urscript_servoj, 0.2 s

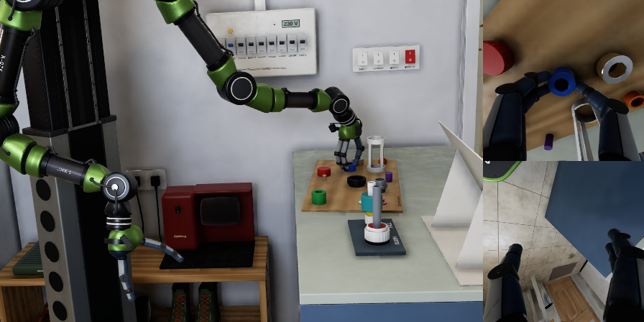R joints -25 -31 103 -17 -75 -21, 296 -144 834, 47 28 -83, 42 76 50, 126, tips 0 -75 146, 12 74 147, -12 74 147. L joints 55 26 57 -17 -46 -153, 406 726 913, 0 0 -100, 27 96 0, 35, tips 0 25 145, 12 -27 147, -12 -26 147. Torso joints 796. Base. Camera 1333 -1200 1500, -56 79 -26, 82 57 -5
servoj([-0.4423, -0.5410, 1.7978, -0.2986, -1.3007, -0.3731]) # right
rq_move(0) # right
set_thumb([0.000, -0.075, 0.146]) # right
set_index([0.012, 0.074, 0.147]) # right
set_middle([-0.012, 0.074, 0.147]) # right
servoj([0.9592, 0.4511, 0.9968, -0.3016, -0.8004, -2.6645]) # left
rq_move(185) # left
set_thumb([0.000, 0.025, 0.145]) # left
set_index([0.012, -0.027, 0.147]) # left
set_middle([-0.012, -0.026, 0.147]) # left
set_torso([0.796])
set_base([0.000, 0.000, 0.0000])

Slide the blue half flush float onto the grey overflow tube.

servoj([0.9584, 0.4408, 1.0494, -0.2909, -0.8410, -2.6803]) # left
rq_move(215) # left
set_thumb([0.000, 0.017, 0.143]) # left
set_index([0.012, -0.020, 0.145]) # left
set_middle([-0.012, -0.021, 0.145]) # left
set_base([0.000, 0.000, 0.0001])
